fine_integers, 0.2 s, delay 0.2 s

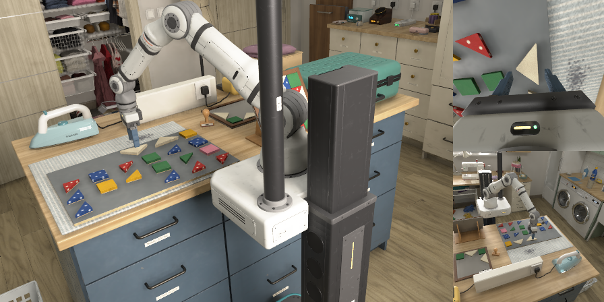R 623 257 59, 0 0 -100, 99 -13 0, 67. Base. Camera -760 692 683, 77 -46 -45, -55 -83 -8
62322,25653,5948,23620,20663,-33,6748,0,0,0

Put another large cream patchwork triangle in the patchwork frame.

62133,26192,5915,23425,20973,-12,6748,-7,0,0
